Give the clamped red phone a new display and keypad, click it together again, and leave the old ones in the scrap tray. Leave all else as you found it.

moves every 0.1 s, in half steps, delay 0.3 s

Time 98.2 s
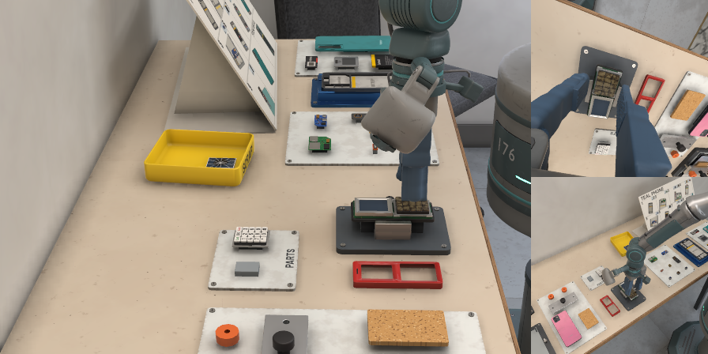C528 R544646500499599486494486401046e592517560

R502524502
R500528500
R500522502498500500485
R501510506
R501500508
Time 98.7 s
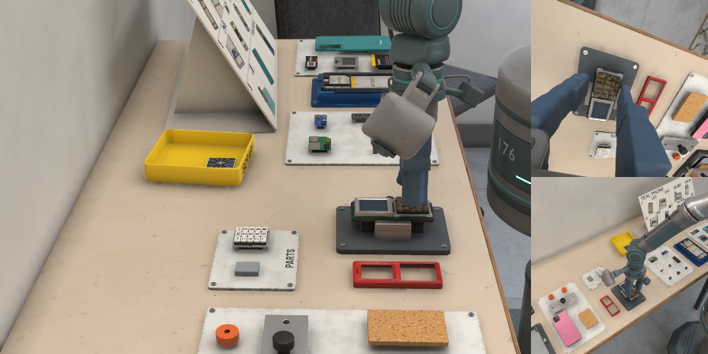C528 R544649500499599486494486401046e591519558

hold
R503494504
R500480502
R500466502500500500496
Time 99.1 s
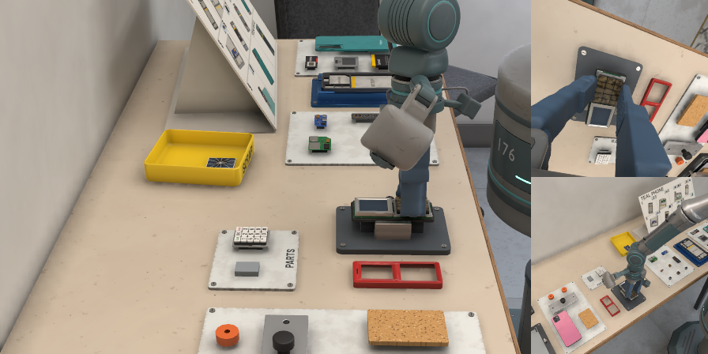C528 R544652501499599485494485401035e590520558

R501472504
hold
hold
hold
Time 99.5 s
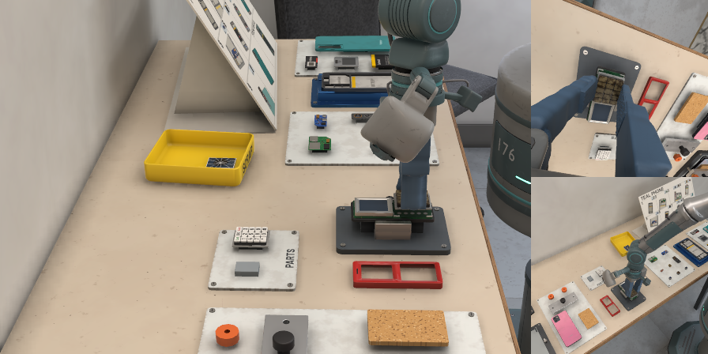C528 R544648501499599485494485401034e592518560

R486496512
R467496524502500500500
R443498538
R427500548502500500500
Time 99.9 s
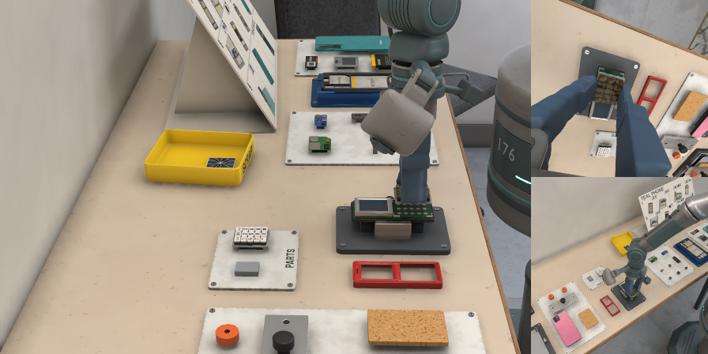C528 R543647501499599485495485401034e591518560

R420500557
R418498557502500502500
R416498557504502501500
R416500557
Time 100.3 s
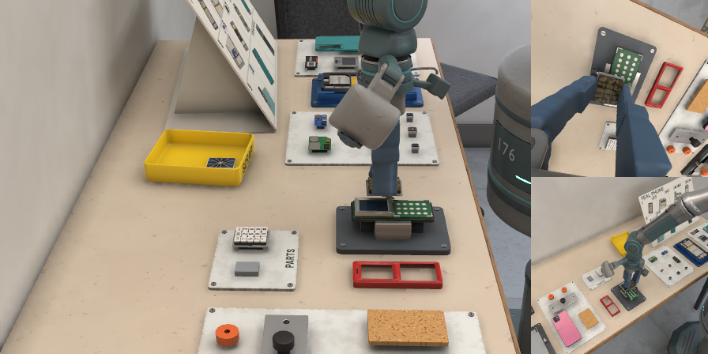C528 R530647509500599487494487401034e584520563

R416500557502500502500
R415498557502500502500
R417498556
R417498556504502501500
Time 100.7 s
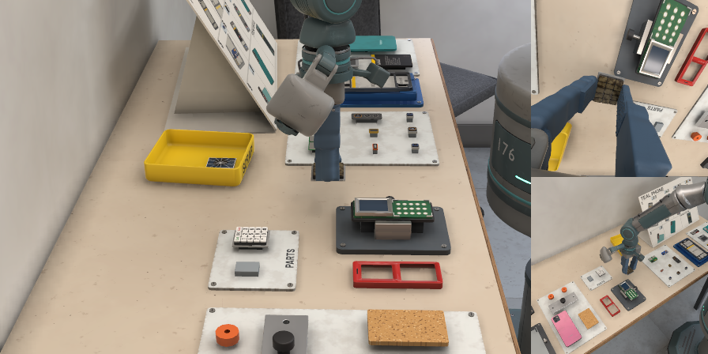C528 R510648523500599489494489401034e574525568

R417500556
R417498554
R417498556502500502500
R417498556504500501500
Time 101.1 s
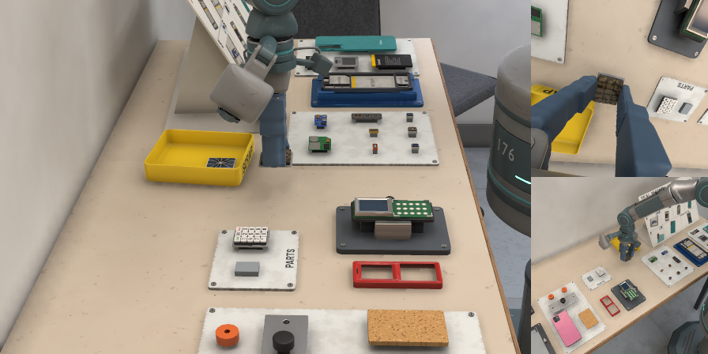C528 R491648535500600491493491401034e564531572

R417500556
R420502553502502502500
R441514540
R463524525502500502500
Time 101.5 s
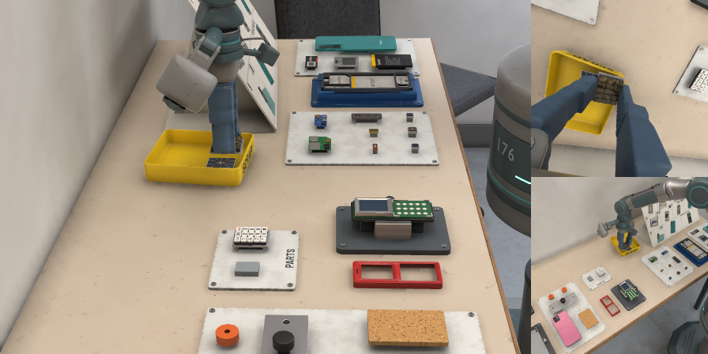C528 R475648545500600492493492401034e554541577

R485518510
hold
hold
hold
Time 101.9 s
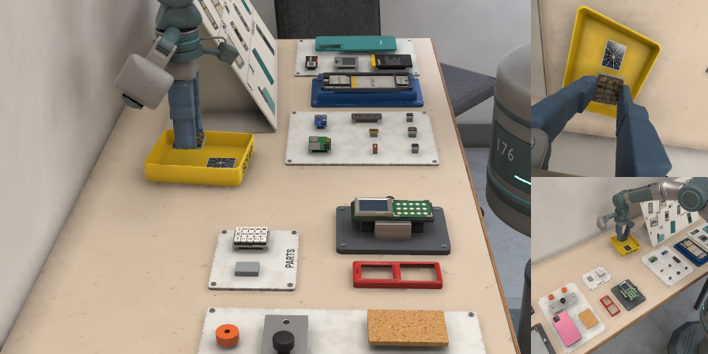C528 R463652553500600494493494400034e548549579

R502498500
R502498498
hold
R504498498
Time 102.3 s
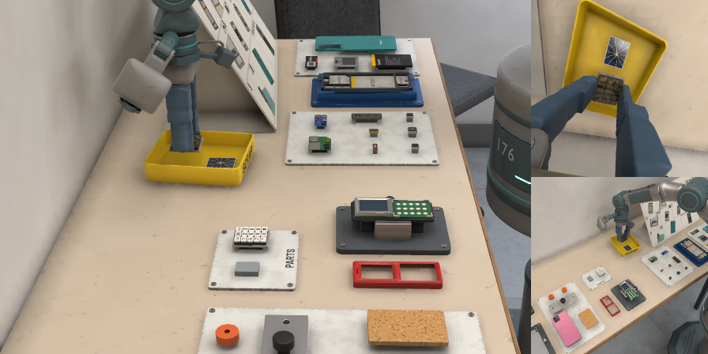C528 R463652553500600494493494400034e548549579

hold
hold
hold
R506514499500498500500
R508530499500496500500
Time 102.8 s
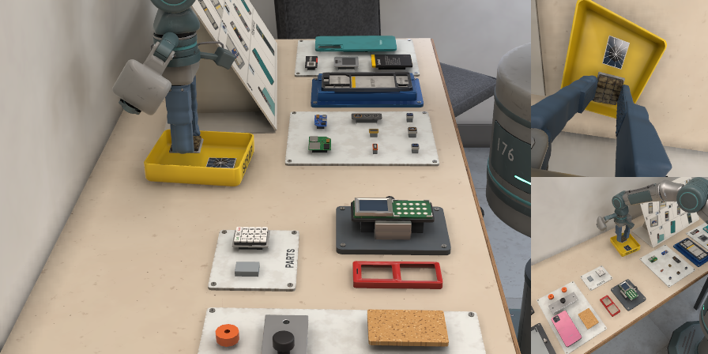C528 R463652552500600494493494400034e548549579

R508534499
R504524498500498500511
R504512500
hold
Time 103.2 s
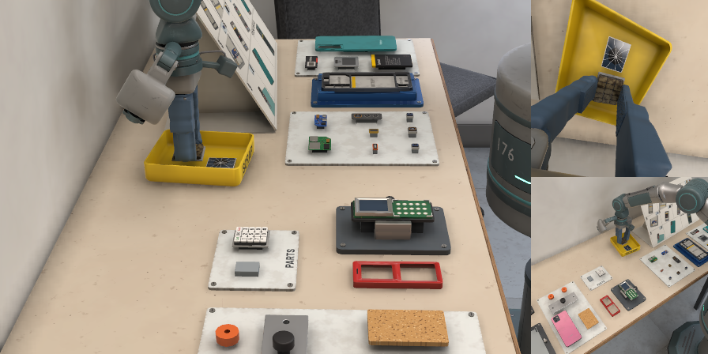C528 R464658552500600494494494400034e547551578

hold
hold
hold
R502470498
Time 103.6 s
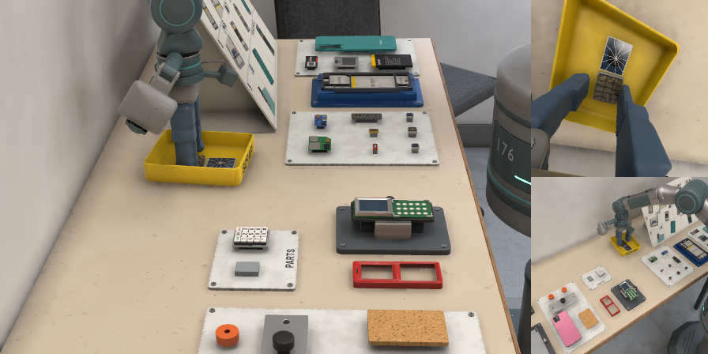C528 R464659552500600494495494400045e546552578

R503444492
R513436471498500502500
R525450447498500500500
R534470426498500500500
R539490413496500500500
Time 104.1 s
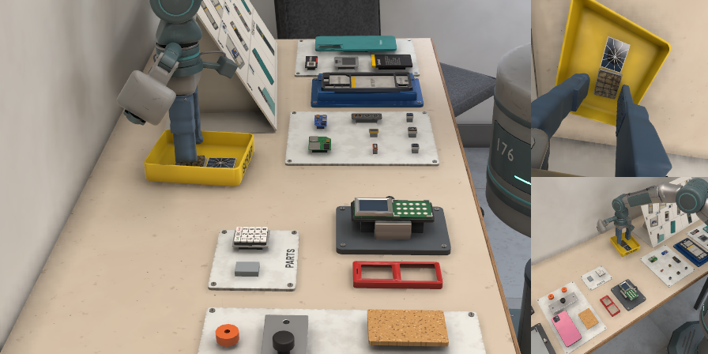C528 R465651550500600493495493400045e549547578

R540498407
R540496407496500500500
R540496409496500498500
R541498410496500499500
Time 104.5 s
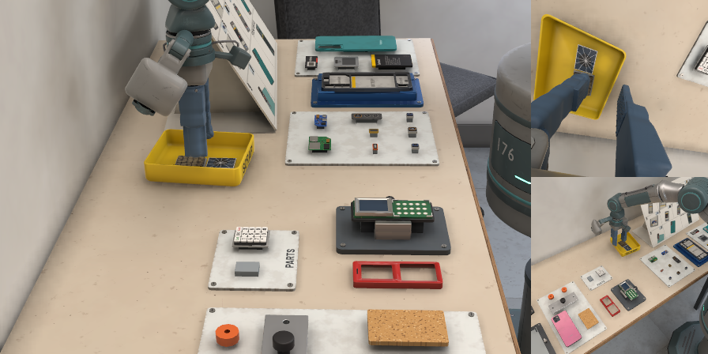C528 R472648532499600491495491401045e554544570

R541498410496500501500
R540498408494500501500
R540498410494500501500
R537502416
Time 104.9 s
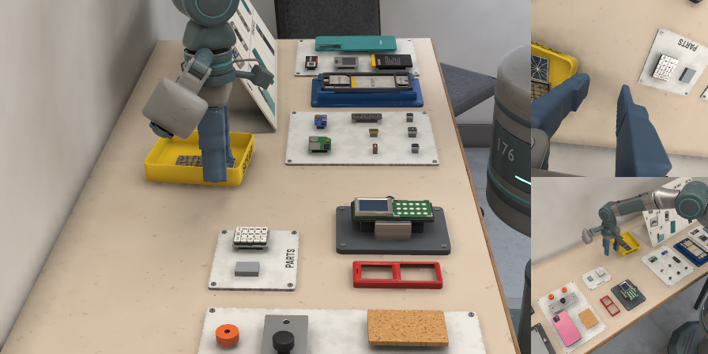C528 R481648512500599489495489401045e558545561

R527514437496500501500
R517528465
R508524489
hold
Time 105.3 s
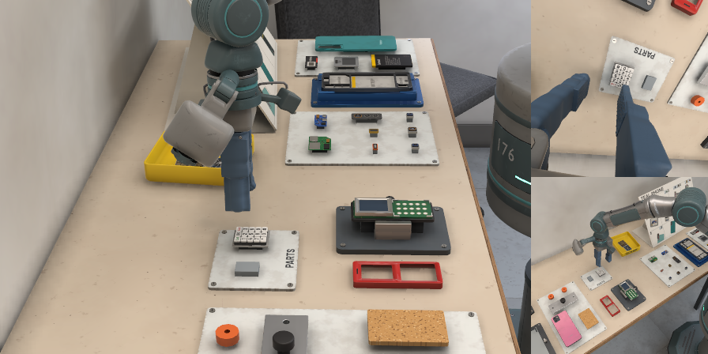C528 R488648496499599487495487401045e561547553

R500496502
hold
R500500502
R503510504
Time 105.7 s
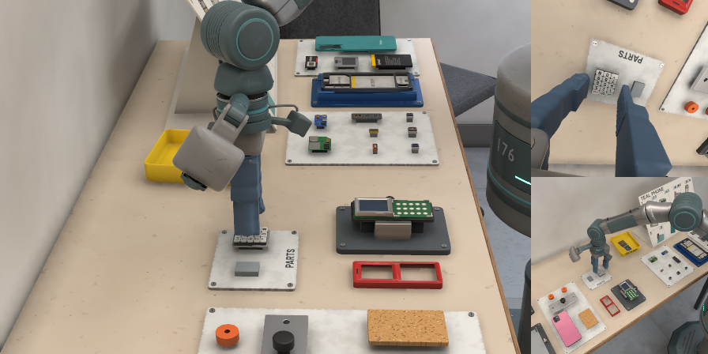C528 R489652493499599486495486401045e561548551

R505520505
R505524505
R503520506500500500485
R501510506
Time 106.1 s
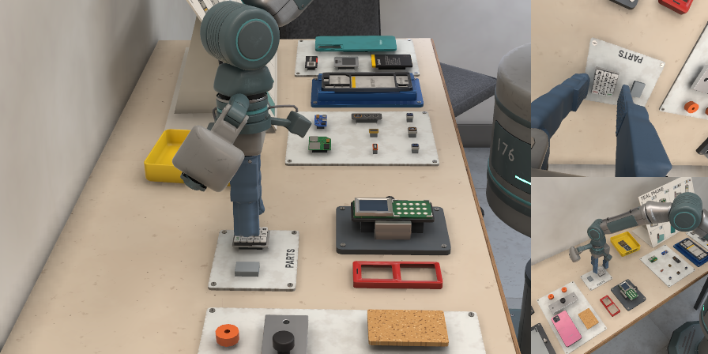C528 R489655493499599486495486401045e560549551

R501502506
hold
R503494504
R503478504
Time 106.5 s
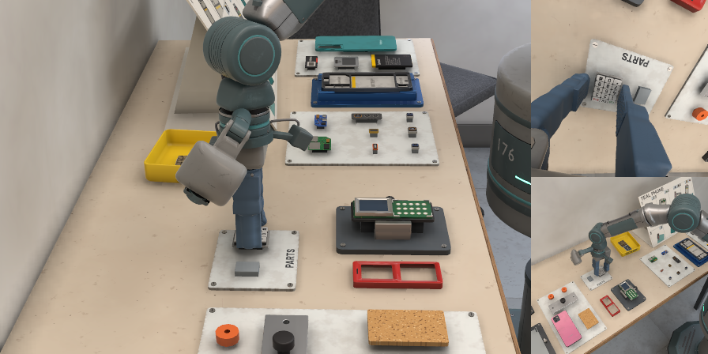C528 R489658494499599486495486401035e559550551

R501464504
R500470502
hold
hold
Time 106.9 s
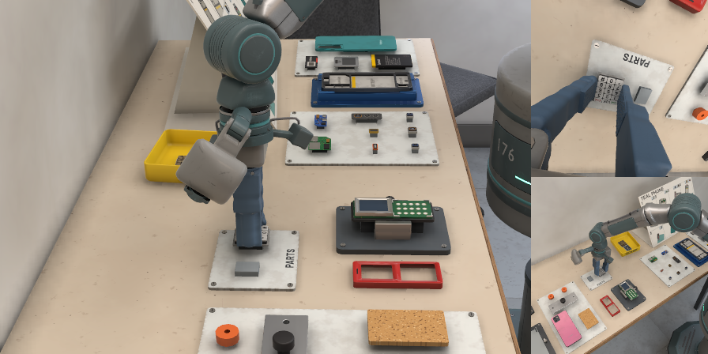C528 R490656494499599486495486401034e560548552

hold
hold
hold
R503496504
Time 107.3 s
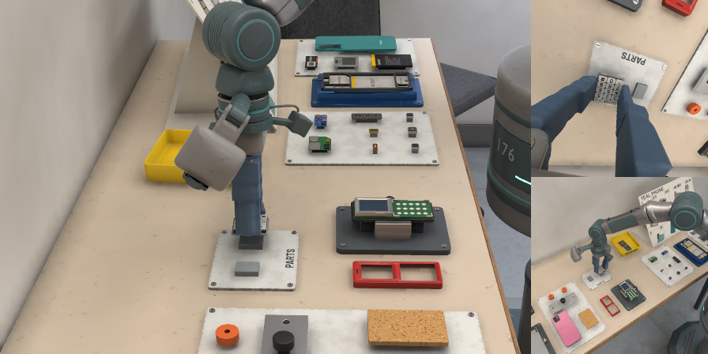C528 R489653494499599486495486401034e561548552

hold
R501496504
hold
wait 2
R509476503
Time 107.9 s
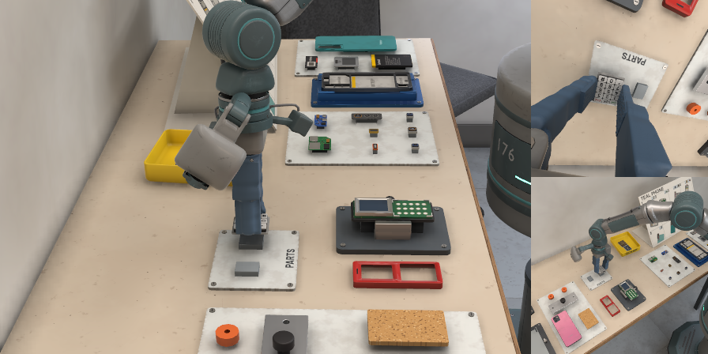C528 R489653494499599486495486401034e561548552

R519458505
R548464509
R577484510502502502500
R599494513504502501500
R608496515506500501500
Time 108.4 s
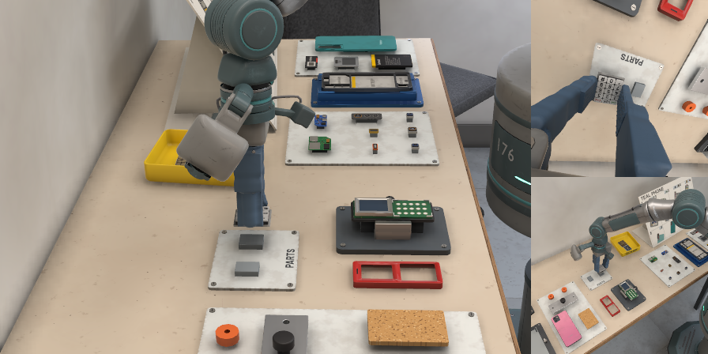C528 R492648495499599485495485401034e565541554

R612496516504500501500
R612496515504500501500
R612496517504500501500
R608498516504500501500
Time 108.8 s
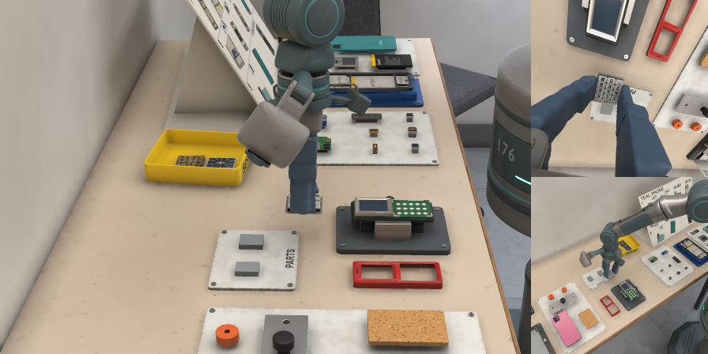C528 R513647497497599488494488401034e578528555

R591502513
R568506511502500500500
R537504507
hold
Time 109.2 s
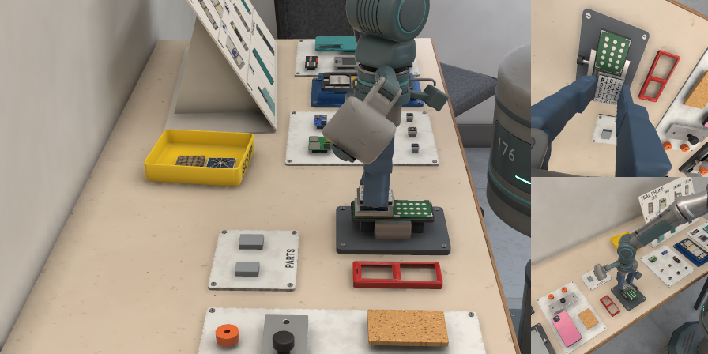C528 R538648501495599491494490401034e590520557

hold
hold
R500504502
R500512502
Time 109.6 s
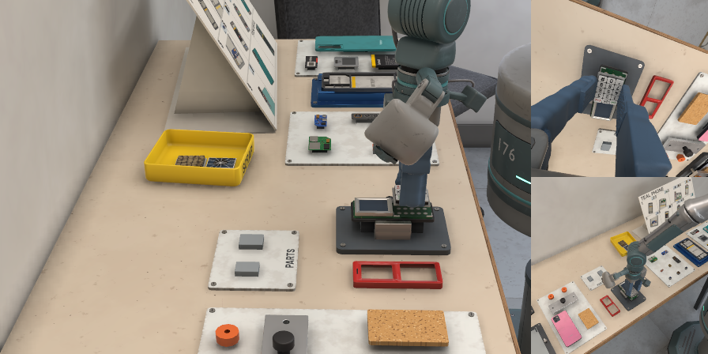C528 R543649501495600491494491401034e592519558

R500516502
R500512502
R504506499
R505504495
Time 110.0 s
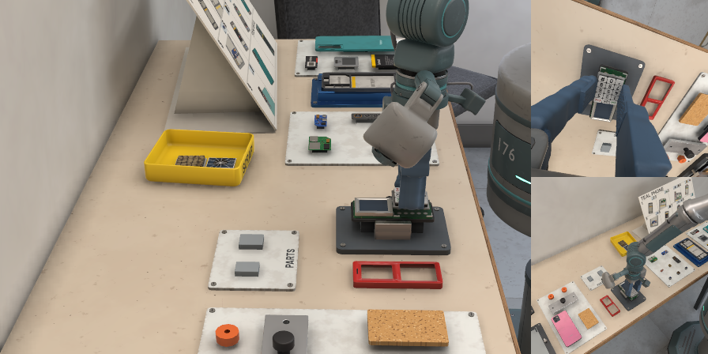C528 R543651501495600491494491401035e591520556

R509500493
R509500493
R507502495491502495500
R507502495485502492500
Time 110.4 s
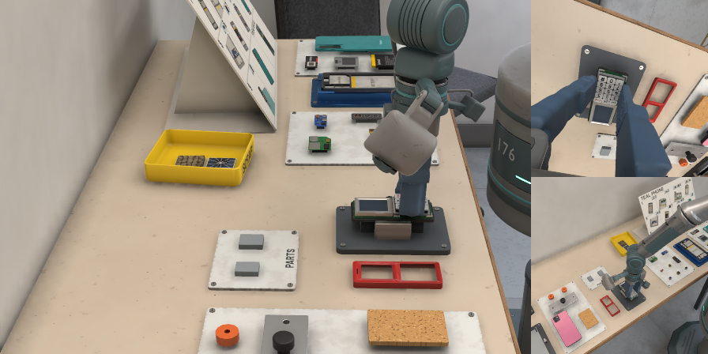C528 R544652500495600492494491401034e591520556

R505502495487502494500
R505502495495502497510
R507502495498502498509
hold
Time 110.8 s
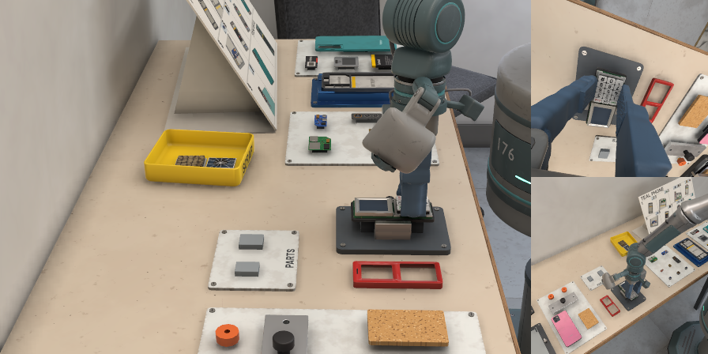C528 R544652500499599486494486401034e590520557

hold
R502498500
hold
hold
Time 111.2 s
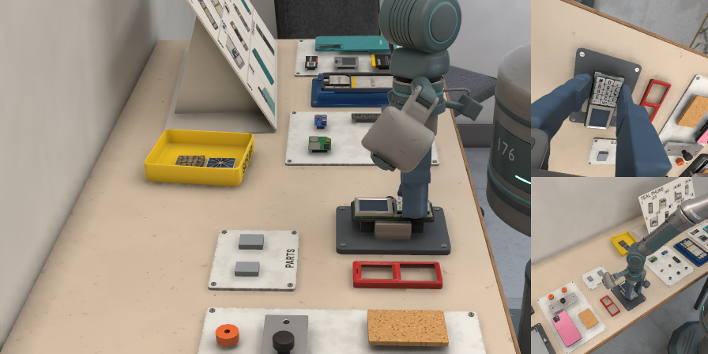C528 R545653499500599485493485401044e590520557

hold
hold
R500480498
R496466489500500500514
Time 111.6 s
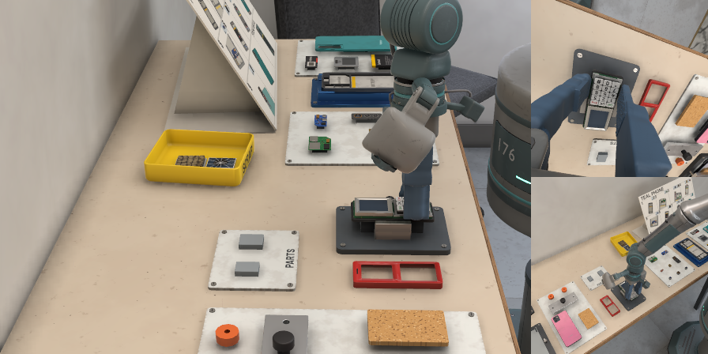C528 R544652499500599485493485401044e590520557

R490470467502500502500
R482486446504498501500
R475496429504498499500
R472498419504500499500
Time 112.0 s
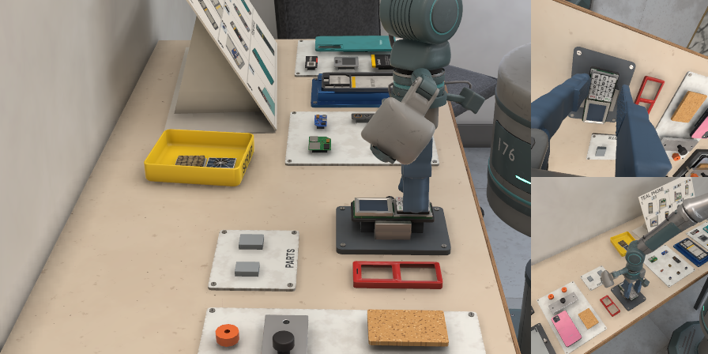C528 R543648496499599485493485401058e591520557

R473506419504500501500
R477514427504498501500
R483528452
R491536477
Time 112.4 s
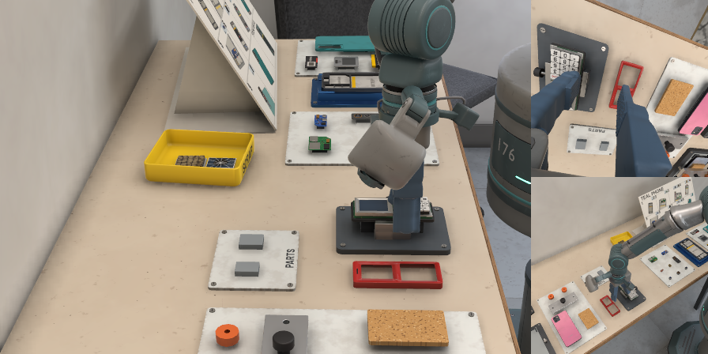C528 R538648479500599490494490401058e587529546

R497526494
hold
hold
hold
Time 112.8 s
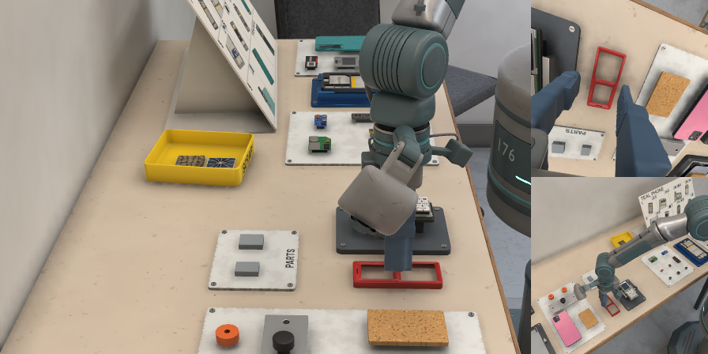C528 R535655472500600491494491401058e584536540

R502512502
R502526504
R501530504
R500522502498500500460
